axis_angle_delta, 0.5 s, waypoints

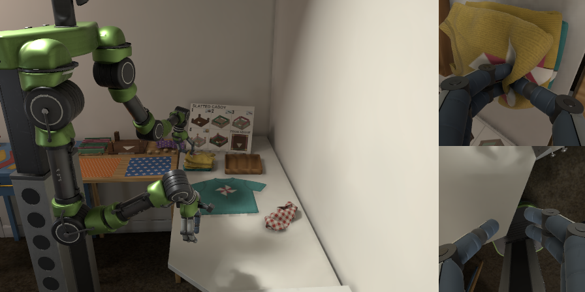R 420 -114 183, 8 1 -100, -21 -98 -3, 30, tips 0 -24 146, 12 23 147, -12 23 147. L 260 772 90, 44 6 -90, -89 -12 -45, 0, tips 0 5 141, 12 -7 144, -12 -9 145. Base. Camera 594 -1108 914, -8 92 -38, 100 9 0

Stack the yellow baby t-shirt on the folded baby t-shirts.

right position: 0.0 0.0 0.0; rotation: 1.00 0.01 0.01 0.1; gripper: 2.9; thumb: 0.0 0.1 0.0; index: 0.0 0.0 0.0; middle: 0.0 -0.1 0.0
left position: -1.0 -0.1 -2.4; rotation: -0.16 0.99 0.00 5.1; thumb: 0.0 -1.7 -1.0; index: 0.0 1.6 -0.8; middle: 0.0 1.8 -0.8
